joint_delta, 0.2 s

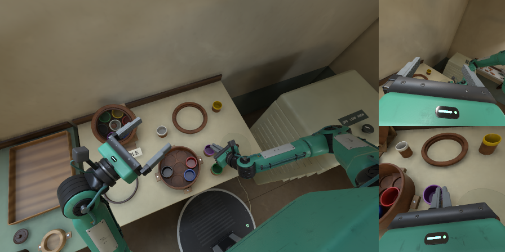R joints 19 45 -79 122 -25 -67 -98, 428 -140 47, 78 13 -62, 17 -99 1, 5. L joints 15 19 1 133 -92 72 -21, 468 109 443, 29 -96 -7, -95 -29 13, 110. Torso joints 786. Camera 279 116 871, 34 -23 -91, -50 -86 3

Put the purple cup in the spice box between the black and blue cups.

R500500500500500500500495
